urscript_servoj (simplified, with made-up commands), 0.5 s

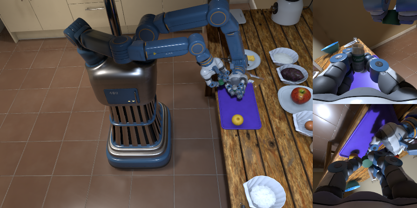R joints -45 95 72 50 -89 65 -29, 279 492 162, 10 48 -87, -59 74 34, 11, tips 0 -16 115, 16 15 117, -16 20 118. L joints 81 48 -3 94 -99 -94 89, 293 563 99, 96 -29 2, -26 -91 -32, 4, tips 0 3 116, 12 -23 123, -16 -25 124. Torso joints 107. Camera 1139 318 1035, -64 -9 -76, -4 100 -9
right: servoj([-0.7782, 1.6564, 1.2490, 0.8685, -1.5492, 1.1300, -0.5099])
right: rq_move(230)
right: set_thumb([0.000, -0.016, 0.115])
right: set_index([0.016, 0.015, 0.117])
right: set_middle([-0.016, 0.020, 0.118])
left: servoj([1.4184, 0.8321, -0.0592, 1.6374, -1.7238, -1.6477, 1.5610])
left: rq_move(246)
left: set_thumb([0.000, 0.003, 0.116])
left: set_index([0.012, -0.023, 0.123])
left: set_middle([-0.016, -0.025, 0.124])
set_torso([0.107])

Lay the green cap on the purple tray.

right: servoj([-0.8004, 1.6810, 1.2151, 0.8507, -1.5815, 1.0860, 0.5305])
right: rq_move(255)
right: set_thumb([0.000, -0.012, 0.112])
right: set_index([0.014, 0.013, 0.116])
right: set_middle([-0.012, 0.013, 0.114])
left: servoj([1.3382, 0.7563, -0.0353, 1.5030, -1.4904, -1.4309, 2.0196])
left: rq_move(255)
left: set_thumb([0.000, -0.027, 0.081])
left: set_index([0.008, 0.001, 0.112])
left: set_middle([-0.009, 0.012, 0.104])
